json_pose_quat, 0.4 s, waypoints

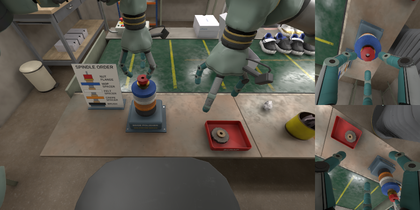R 391 -166 1095, 0 0 -100, -1 100 0, 113, tips 0 -65 147, 56 32 147, -56 32 147. L 509 60 1086, 0 0 -100, -63 -78 0, 58, tips 0 37 146, 31 -19 146, -32 -18 146. Base. Head 0 50. Camera 104 -1 1384, 64 0 -77, 0 -100 0
{"right": {"position": [0.391, -0.166, 1.095], "rotation": [0.001, 0.003, -1.000, -0.001], "gripper": 0.113, "thumb": [0.000, -0.065, 0.147], "index": [0.056, 0.032, 0.147], "middle": [-0.056, 0.032, 0.147]}, "left": {"position": [0.509, 0.060, 1.086], "rotation": [0.000, 0.943, -0.334, 0.001], "gripper": 0.058, "thumb": [0.000, 0.037, 0.146], "index": [0.031, -0.019, 0.146], "middle": [-0.032, -0.018, 0.146]}, "base": [0.000, 0.000, 0.000], "head": [0.000, 0.873]}

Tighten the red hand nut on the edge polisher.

{"right": {"rotation": [-0.002, 0.005, -1.000, 0.000]}, "left": {"position": [0.462, 0.145, 1.104], "rotation": [0.000, 0.943, -0.333, 0.001], "index": [0.032, -0.018, 0.146], "middle": [-0.033, -0.018, 0.146]}, "head": [0.000, 0.871]}
